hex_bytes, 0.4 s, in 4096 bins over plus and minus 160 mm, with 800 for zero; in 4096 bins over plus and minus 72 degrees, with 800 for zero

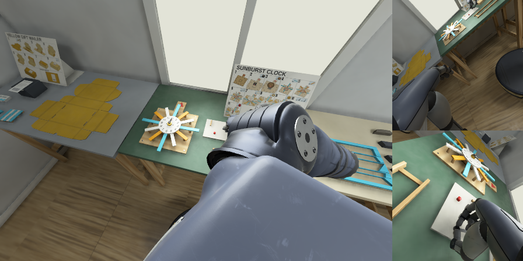R 194 680 459, 0 100 0, -96 0 27, 1, tips 17 34 106, 18 57 108, 7 45 63, -10 42 56, -22 42 51. L -424 467 -256, 0 100 0, -27 0 -96, 96, tips 15 29 113, 21 -122 113, 4 -123 115, -12 -123 111, -29 -118 91. Base. Head -54 55. Camera 699, 0 82 57, 100 0 0

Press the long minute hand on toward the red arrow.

8218D36F280080180FFEC800800800800800800800800800800800800800800800800800800800800800000800800800800800800800800800800800800800800800800800800800800
